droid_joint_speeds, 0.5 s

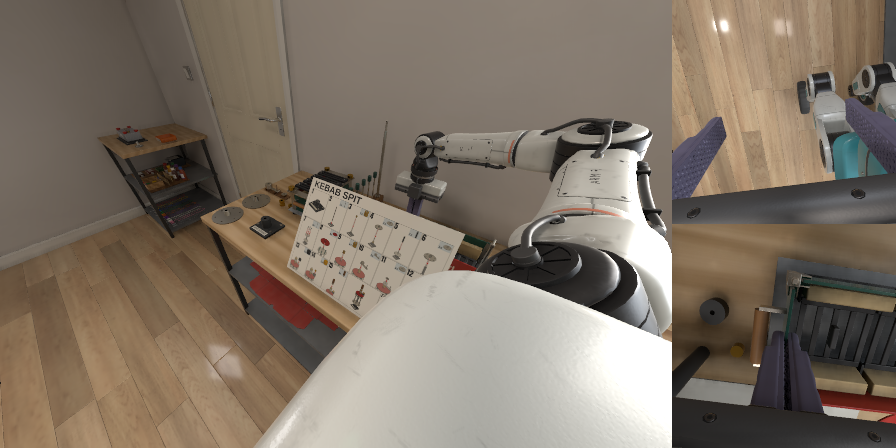R joints 50 102 -66 80 -80 76 70, 287 -672 110, 0 0 -100, -100 1 0, 2. L joints 12 127 26 129 -37 92 -135, 247 279 365, 0 0 -100, 0 -100 0, 128. Torso joints 338. Base. Head -52 38. Camera 123 -68 560, 49 -62 -61, -79 -61 0

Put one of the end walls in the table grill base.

[-0.02, -0.02, -0.04, -0.01, 0.01, -0.06, -0.01, 0.90, 0.00, 0.00, 0.00, 0.00, 0.00, 0.00, 0.00, 0.00, 0.000, 0.000, 0.000, 0.000, 0.00, 0.00]
